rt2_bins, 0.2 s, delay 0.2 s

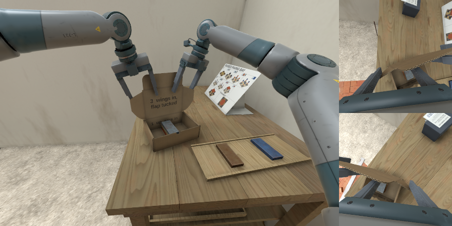R 720 -162 197, 12 32 -94, 44 -86 -24, 100. L 666 27 197, 27 -21 -94, 8 -97 24, 100. Base. Head -8 28. Camera 145 -13 389, 87 -12 -48, -14 -99 0

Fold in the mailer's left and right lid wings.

0 124 127 128 130 137 104 94 124 127 128 121 134 154 93 128 128 128 128 128
